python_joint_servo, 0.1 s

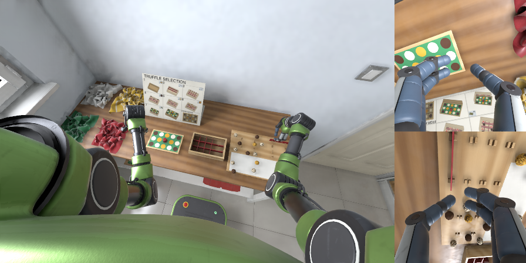R joints 18 22 74 17 -66 149, 625 -367 896, -11 -1 -99, -98 -19 11, 14, tips 0 -16 145, 12 15 146, -12 14 146. L joints 25 1 109 -26 -78 -140, 453 449 942, 0 0 -100, 39 92 0, 32, tips 0 25 145, 12 -24 146, -12 -24 147. Torso joints 720. Base. Camera 99 15 1709, 48 12 -87, 23 -97 0
right.servo_j([0.306, 0.390, 1.283, 0.303, -1.159, 2.597])
right.gripper.move(0.014)
right.move_thumb(0.000, -0.016, 0.145)
right.move_index(0.012, 0.015, 0.146)
right.move_middle(-0.012, 0.014, 0.146)
left.servo_j([0.444, 0.016, 1.894, -0.448, -1.370, -2.452])
left.gripper.move(0.032)
left.move_thumb(0.000, 0.025, 0.145)
left.move_index(0.012, -0.024, 0.146)
left.move_middle(-0.012, -0.024, 0.147)
torso.move(0.720)
base.move(0.000, 0.000, 0.000)

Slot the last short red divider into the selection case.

right.servo_j([0.360, 0.461, 1.147, 0.252, -1.061, 2.685])
left.move_index(0.012, -0.023, 0.146)
